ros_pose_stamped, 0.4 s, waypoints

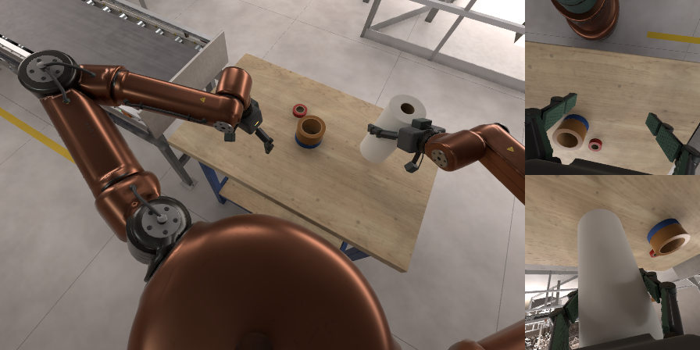R 705 -85 181, 60 47 -65, -61 79 0, 102. L 452 292 149, 17 -3 -98, 15 99 0, 138. Camera 79 31 822, 37 22 -90, 50 -86 0
right_pose: {position: {x: 0.7054, y: -0.0852, z: 0.1806}, orientation: {x: -0.295, y: 0.858, z: 0.135, w: 0.397}}
right_gripper: {position: 0.1025}
left_pose: {position: {x: 0.4518, y: 0.2923, z: 0.1486}, orientation: {x: 0.073, y: 0.994, z: -0.006, w: 0.087}}
left_gripper: {position: 0.1375}

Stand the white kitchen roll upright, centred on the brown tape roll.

right_pose: {position: {x: 0.6875, y: 0.0668, z: 0.2106}, orientation: {x: -0.273, y: 0.865, z: 0.127, w: 0.401}}
right_gripper: {position: 0.1010}
left_pose: {position: {x: 0.4517, y: 0.2923, z: 0.1487}, orientation: {x: 0.073, y: 0.994, z: -0.006, w: 0.087}}
